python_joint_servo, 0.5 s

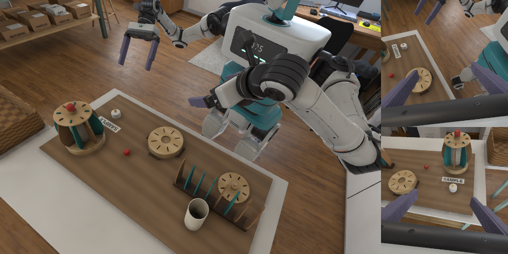R joints -12 51 46 129 -95 89 3, 408 -374 202, 64 35 -69, 32 -93 -18, 128. L joints 84 35 -56 93 -55 90 -27, 403 26 318, -29 -69 -67, -96 16 25, 128. Torso joints 350. Base. Camera 792 270 656, -53 -41 -75, -70 70 11
right.servo_j([-0.209, 0.898, 0.800, 2.260, -1.665, 1.551, 0.044])
right.gripper.move(0.128)
left.servo_j([1.465, 0.603, -0.971, 1.616, -0.966, 1.572, -0.473])
left.gripper.move(0.128)
torso.move(0.350)
base.move(0.000, 0.000, 0.000)

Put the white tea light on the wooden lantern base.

right.servo_j([0.085, 0.910, 0.331, 2.146, -1.917, 1.520, 0.238])
left.servo_j([1.463, 0.604, -0.971, 1.616, -0.965, 1.571, -0.474])
